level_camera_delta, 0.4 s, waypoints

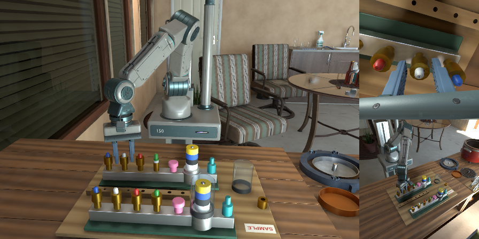R -177 414 761, 0 100 0, -96 0 -27, 36. Base. Camera 1308, 0 34 94, 100 0 0

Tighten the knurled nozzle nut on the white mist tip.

R499500500500398500500 B500500500
